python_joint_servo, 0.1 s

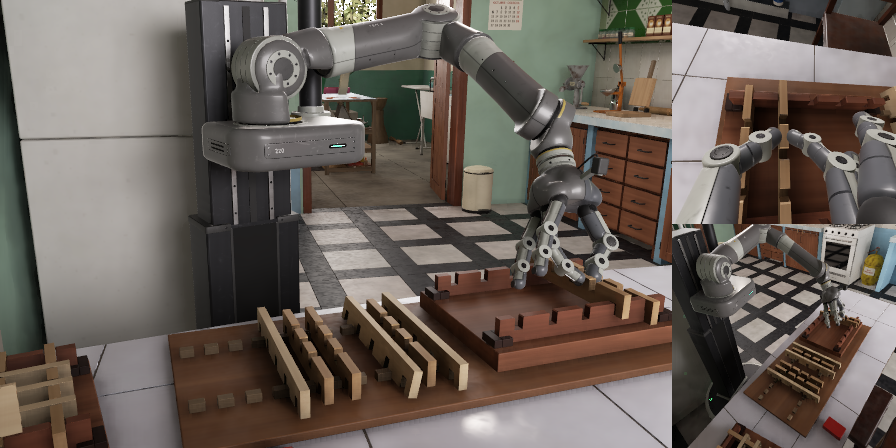R joints -91 77 -68 108 62 32 93, 611 269 97, 57 -24 -78, -28 -96 9, 5, tips 0 -15 175, 30 98 176, 0 13 177, -30 98 175. Torso joints 862. Base. Camera 1189 -522 415, -83 50 -26, 51 86 0
arm.servo_j([-1.580, 1.339, -1.190, 1.881, 1.077, 0.565, 1.616])
arm.gripper.move(0.005)
arm.move_thumb(0.000, -0.015, 0.175)
arm.move_index(0.030, 0.098, 0.176)
arm.move_middle(0.000, 0.013, 0.177)
arm.move_ring(-0.030, 0.098, 0.175)
torso.move(0.862)
base.move(0.000, 0.000, 0.000)

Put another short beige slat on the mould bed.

arm.servo_j([-1.577, 1.341, -1.185, 1.880, 1.083, 0.561, 1.616])
arm.gripper.move(0.000)
arm.move_thumb(0.000, 0.013, 0.160)
arm.move_middle(0.000, -0.029, 0.151)
